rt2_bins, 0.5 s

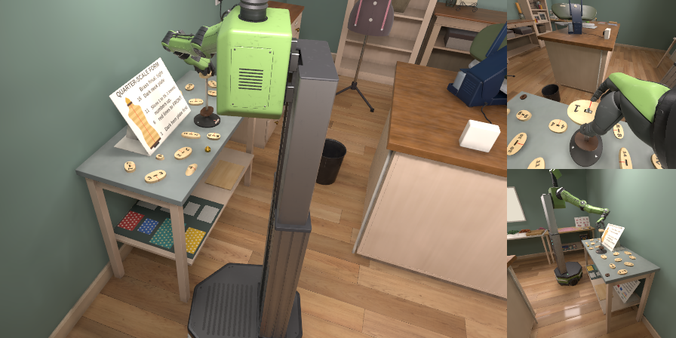R 263 -712 1044, -14 -46 -87, -96 28 0, 35, tips 15 12 125, 15 79 126, 6 45 63, -10 43 55. Base. Camera 35 889 1811, -1 -77 -64, -100 -4 6

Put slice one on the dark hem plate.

0 129 128 107 128 128 128 203 128 128 128 128 128 128 128 128 128 128 128 128 128 128 128
